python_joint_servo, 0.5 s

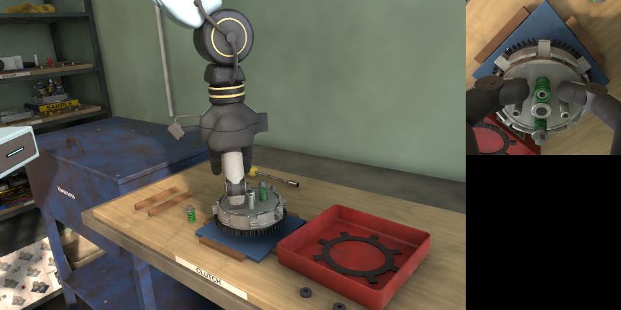R joints 21 34 27 111 -23 40 -77, 675 -2 88, 0 0 -100, -11 99 0, 26, tips 0 -26 158, 30 123 159, 0 24 161, -30 120 161. Torso joints 498. Camera 723 -590 371, -7 94 -32, 100 5 -7
arm.servo_j([0.375, 0.596, 0.472, 1.933, -0.403, 0.704, -1.347])
arm.gripper.move(0.026)
arm.move_thumb(0.000, -0.026, 0.158)
arm.move_index(0.030, 0.123, 0.159)
arm.move_middle(0.000, 0.024, 0.161)
arm.move_ring(-0.030, 0.120, 0.161)
torso.move(0.498)

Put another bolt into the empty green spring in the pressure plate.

arm.servo_j([0.392, 0.559, 0.494, 1.925, -0.377, 0.747, -1.367])
arm.gripper.move(0.025)
arm.move_thumb(0.000, -0.024, 0.158)
arm.move_index(0.030, 0.125, 0.156)
arm.move_middle(0.000, 0.022, 0.160)
arm.move_ring(-0.030, 0.123, 0.158)
